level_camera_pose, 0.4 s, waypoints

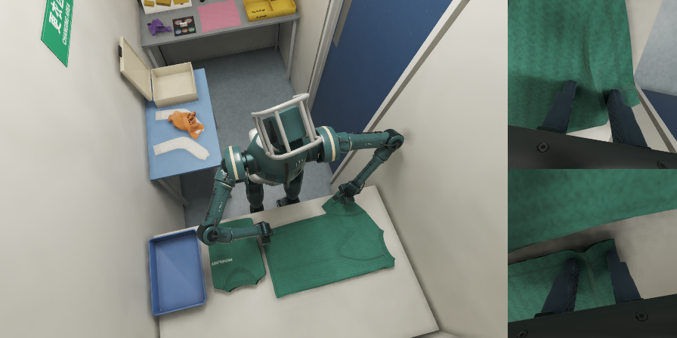R 14 1490 220, 0 100 -1, -22 1 98, 32. L 484 1490 441, 0 100 0, -22 0 98, 36. Base. Camera 1505, -3 92 40, 100 3 0
R504873305500600499478501598032 L621873360500600500478500598036 B500500500

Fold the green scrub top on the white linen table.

R504873304500600500478500598022 L621873358499600501478499598024
